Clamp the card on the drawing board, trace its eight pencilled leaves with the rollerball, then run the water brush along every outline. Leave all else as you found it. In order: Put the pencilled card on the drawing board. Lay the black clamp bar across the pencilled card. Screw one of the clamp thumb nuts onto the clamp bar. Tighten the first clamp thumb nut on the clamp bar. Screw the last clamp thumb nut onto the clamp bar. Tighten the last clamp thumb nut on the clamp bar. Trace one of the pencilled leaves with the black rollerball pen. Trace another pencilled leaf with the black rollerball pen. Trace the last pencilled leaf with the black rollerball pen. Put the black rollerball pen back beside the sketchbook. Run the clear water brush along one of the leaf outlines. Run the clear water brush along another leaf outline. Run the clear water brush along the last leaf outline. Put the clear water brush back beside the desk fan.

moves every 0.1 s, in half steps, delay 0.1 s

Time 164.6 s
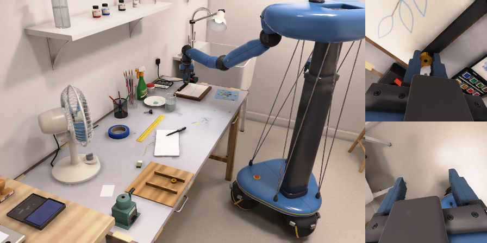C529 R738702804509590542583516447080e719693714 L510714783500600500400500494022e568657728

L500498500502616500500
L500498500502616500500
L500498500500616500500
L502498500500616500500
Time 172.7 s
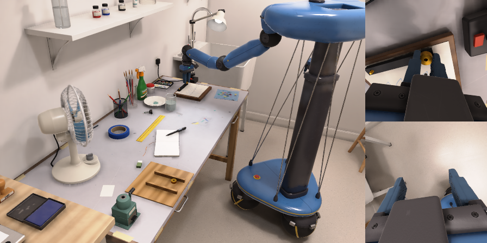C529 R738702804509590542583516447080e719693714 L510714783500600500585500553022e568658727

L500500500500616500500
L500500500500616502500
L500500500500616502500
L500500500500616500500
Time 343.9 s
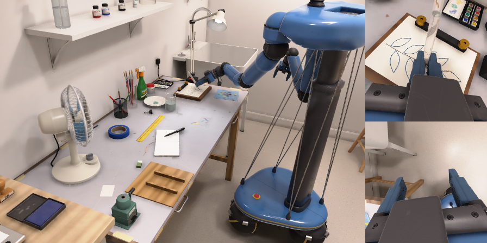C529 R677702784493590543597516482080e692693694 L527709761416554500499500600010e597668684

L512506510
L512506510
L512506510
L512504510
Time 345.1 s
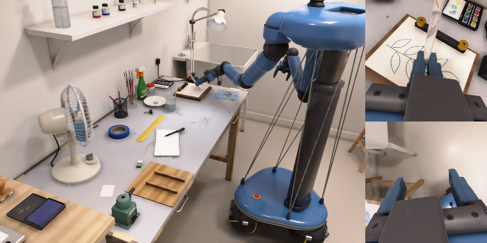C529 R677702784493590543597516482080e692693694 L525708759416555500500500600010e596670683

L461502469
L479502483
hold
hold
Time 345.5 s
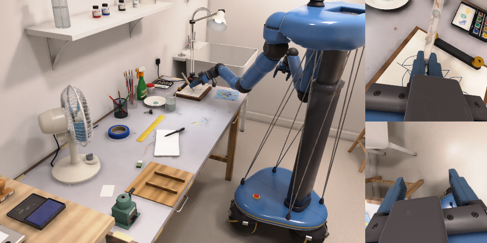C529 R677702784493590543597516482080e692693694 L516708752416555500500500600010e593673677

hold
hold
L500500502
L500504504
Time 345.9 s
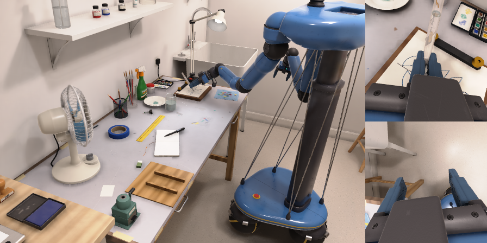C529 R677702784493590543597516482080e692693694 L516708752416555500500500600010e593673677

L500506502
L500504500
L504502504
L506504508
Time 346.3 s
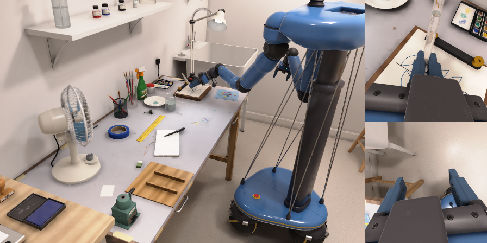C529 R677702784493590543597516482080e692693694 L516709752416555500500500600010e593673678

L508504508
L510504508
L510504508
L512504508
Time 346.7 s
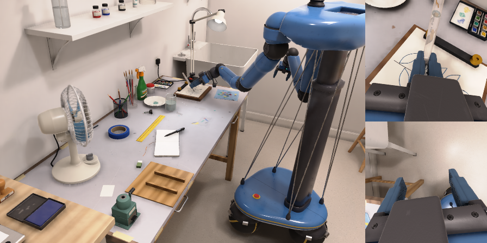C529 R677702784493590543597516482080e692693694 L517709754416554500500500600010e594672679

L512504508
L514504508
L514504508
L516504506
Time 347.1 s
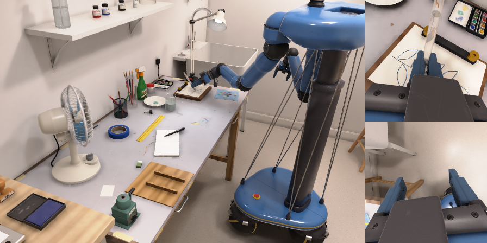C529 R677702784493590543597516482080e692693694 L519709755416554500500500600010e595671680

L516504504
L514504502
L514504500
L516504498
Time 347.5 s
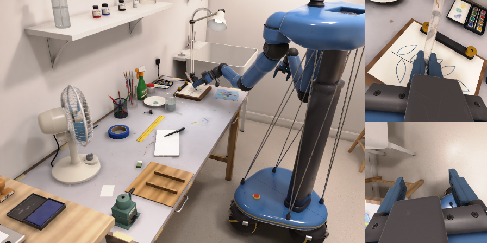C529 R677702784493590543597516482080e692693694 L522709756416554500500500600010e596671680

L516504498
L516504498
L514504498
L514504496
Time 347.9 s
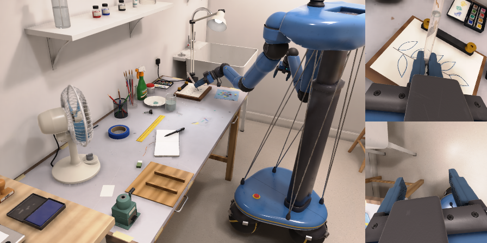C529 R677702784493590543597516482080e692693694 L525709756416554500500500600010e597672680

L514504496
L514504496
L514504496
L514504496
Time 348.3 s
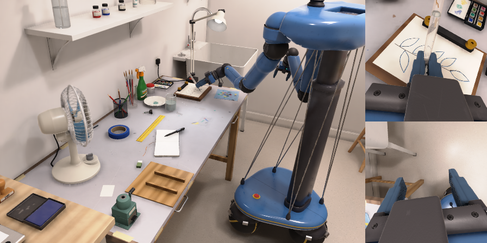C529 R677702784493590543597516482080e692693694 L527709755416554500500499600010e598673679

L510498498
L502494498
L486492496
L470494493
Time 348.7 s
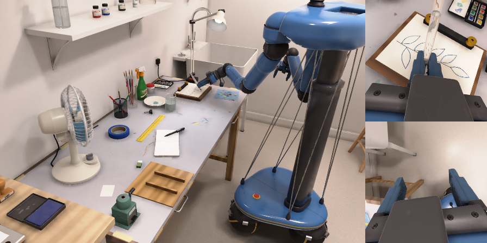C529 R677702784493590543597516482080e692693694 L529708755416555500500500600010e599674678

L458496491
L450498490
L456500491
L466502495
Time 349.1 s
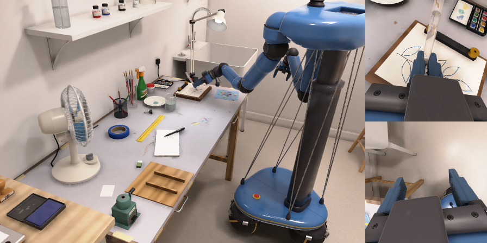C529 R677702784493590543597516482080e692693694 L521708753416555500500500600010e596673678

L482502497
L494504498
L500506500
L502506500
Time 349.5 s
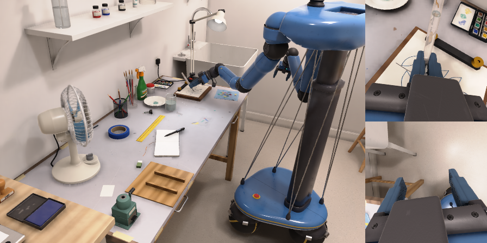C529 R677702784493590543597516482080e692693694 L516708752416555500500500600010e593673678

L506502498
L510504496
L512504494
L514504494
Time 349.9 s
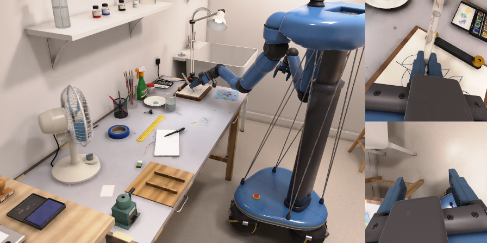C529 R677702784493590543597516482080e692693694 L516709752416554500500499600010e594673677

L514504494
L514504496
L514504498
L514504498
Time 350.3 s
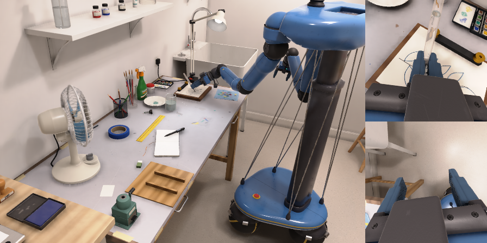C529 R677702784493590543597516482080e692693694 L519709751416554500500499600010e595675676

L516504500
L516504502
L516504502
L516504504
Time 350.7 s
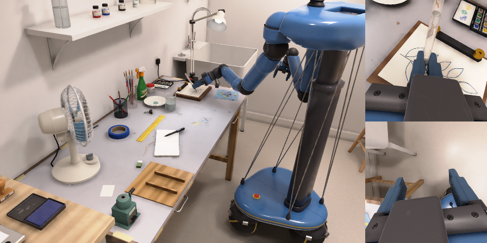C529 R677702784493590543597516482080e692693694 L522709751416554500500500600010e596675676

L516504504
L514504506
L514504506
L514504508
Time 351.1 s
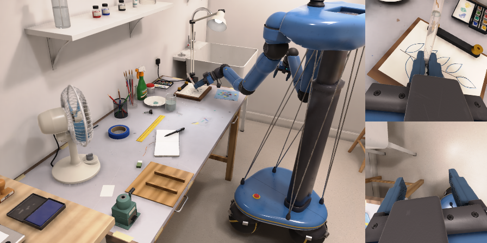C529 R677702784493590543597516482080e692693694 L524709752416554500500500600010e598675676

L512504508
L512504508
L512504508
L512504510
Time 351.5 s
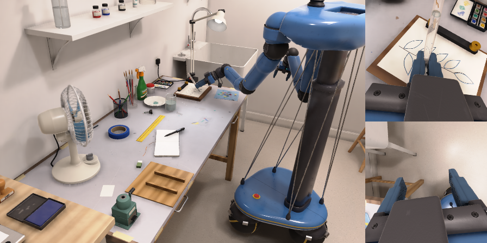C529 R677702784493590543597516482080e692693694 L526709753416554500500500600010e598674677

L512504510
L512502508
L508498506
L502494502
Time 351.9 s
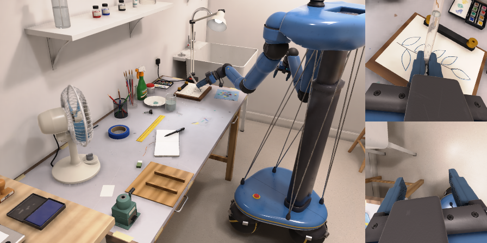C529 R677702784493590543597516482080e692693694 L529709755416554500500500600010e599674678

L490492492
L477494483
L465496475
L457496469
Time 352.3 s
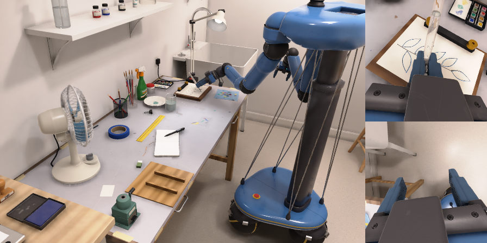C529 R677702784493590543597516482080e692693694 L527708754416555500500500600010e598674677

L453500467
L455502467
L463500473
L473500481
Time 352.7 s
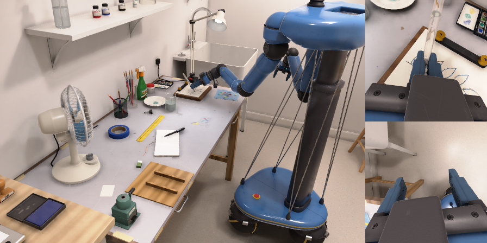C529 R677702784493590543597516482080e692693694 L517708747416555500500500600010e595677672

L484500488
hold
hold
hold
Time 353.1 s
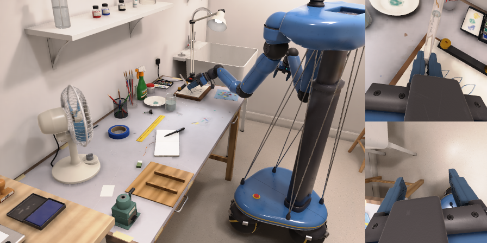C529 R677702784493590543597516482080e692693694 L513708744416555500500500600010e594678671

hold
L500502500
L500506500
L500506500
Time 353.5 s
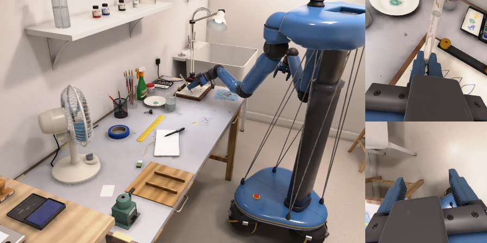C529 R677702784493590543597516482080e692693694 L513708744416555500500500600010e594678671

L502506500
L504504502
L508504506
L510504510
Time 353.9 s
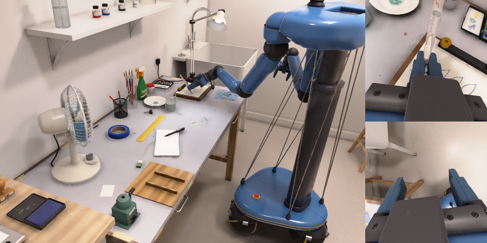C529 R677702784493590543597516482080e692693694 L513709744416554500500500600010e594678671

L510504510
L512504508
L512504508
L512504508
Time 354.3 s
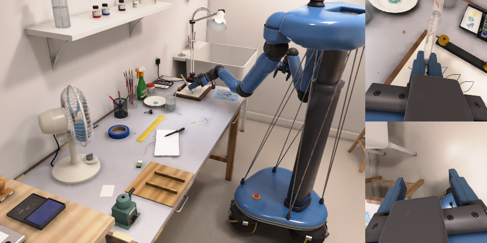C529 R677702784493590543597516482080e692693694 L515709746416554500500500600010e594677672

L514504506
L514504506
L516504504
L516504502
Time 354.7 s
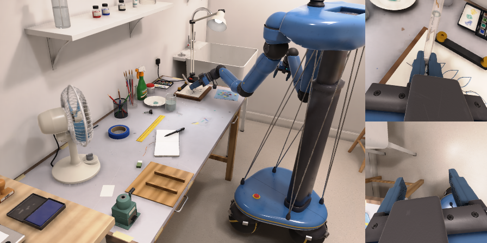C529 R677702784493590543597516482080e692693694 L517709747416554500500500600010e595677673

L516504502
L516504500
L516504498
L514504498
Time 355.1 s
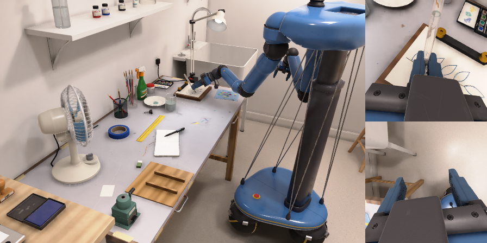C529 R677702784493590543597516482080e692693694 L520709747416554500500500600010e596677672

L514504498
L514504496
L514504496
L514504496
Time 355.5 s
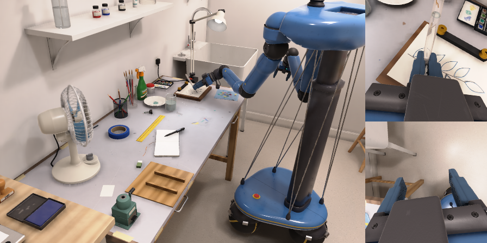C529 R677702784493590543597516482080e692693694 L522709747416554500500499600010e598678671

L514504496
L514504496
L514504496
L508500496
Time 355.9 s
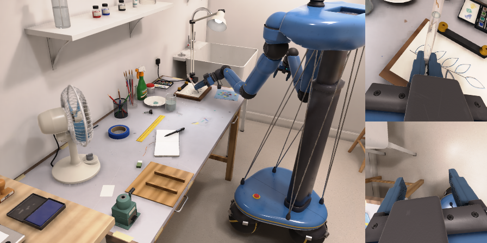C529 R677702784493590543597516482080e692693694 L525709746416554500500499600010e599679670

L502494496
L488492496
L474494497
L460496495
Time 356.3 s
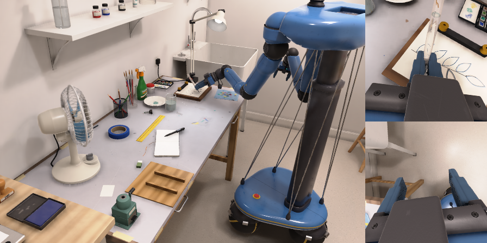C529 R677702784493590543597516482080e692693694 L525708746416555500500500600010e599679670

L452498493
L456500493
L466502495
L482502499
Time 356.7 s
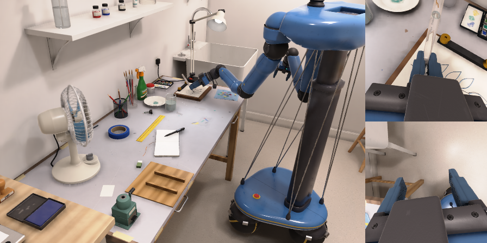C529 R677702784493590543597516482080e692693694 L515708744416555500500500600010e595678670

L496504500
L500506500
L502506498
L504504496
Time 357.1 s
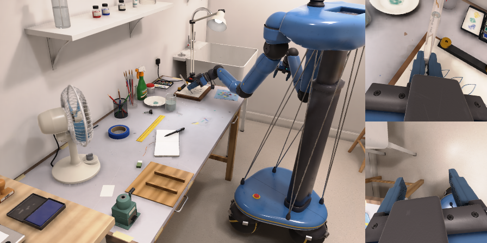C529 R677702784493590543597516482080e692693694 L513709744416555500500500600010e594678671

L510504494
L512504494
L512504494
L514504494
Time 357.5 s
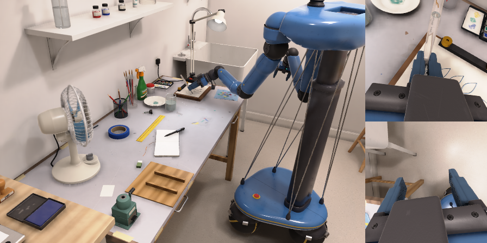C529 R677702784493590543597516482080e692693694 L514709743416554500500499600010e594678670

L514504496
L514504496
L516504498
L516504498
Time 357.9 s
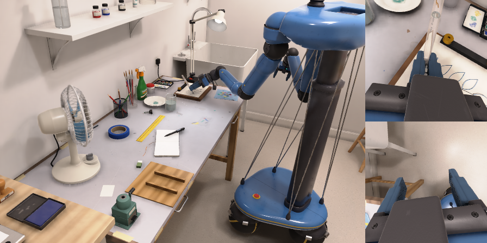C529 R677702784493590543597516482080e692693694 L516709743416554500500499600010e596680668

L516504500
L516504502
L516504504
L514504504
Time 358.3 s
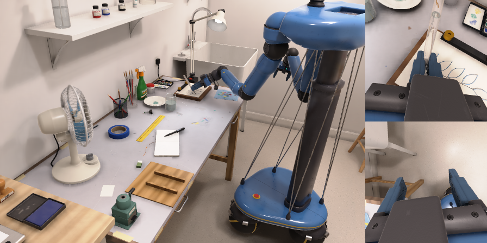C529 R677702784493590543597516482080e692693694 L519709742416554500500500600010e597680668

L514504506
L514504506
L514504506
L512504506
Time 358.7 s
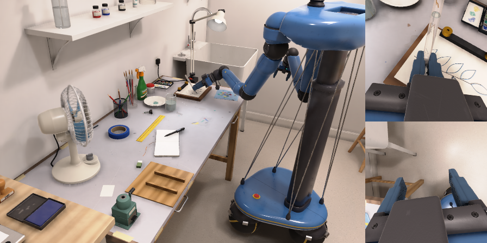C529 R677702784493590543597516482080e692693694 L522709743416554500500500600010e598680668

L512504508
L514504508
L514504510
L512504510
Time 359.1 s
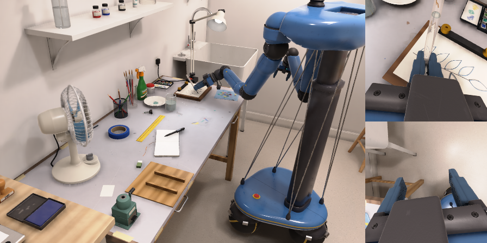C529 R677702784493590543597516482080e692693694 L524709745416554500500500600010e599680669

L512504508
L508500504
L504494502
hold
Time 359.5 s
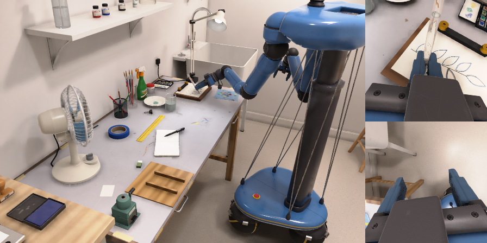C529 R677702784493590543597516482080e692693694 L526709746416554500500500600010e599679670

hold
hold
L494496504500508500500
L486494508500518500500
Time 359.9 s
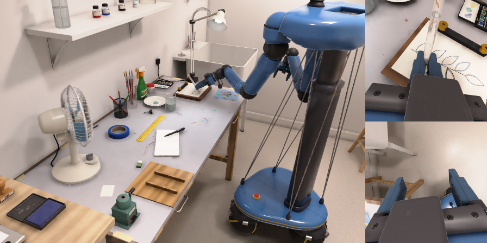C529 R677702784493590543597516482080e692693694 L526708746416555500500500600010e599679670

L482496509500522502500
L480496507500522502500
L480496509502524500500
L478496511502528500500
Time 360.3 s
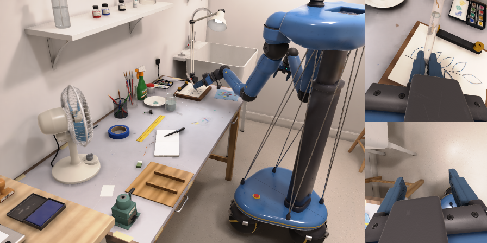C529 R677702784493590543597516482080e692693694 L522707748417554512515500599010e598682666

L476498513500532502500
L474496513500532502500
L476498513500532500500
L476498513502534500500
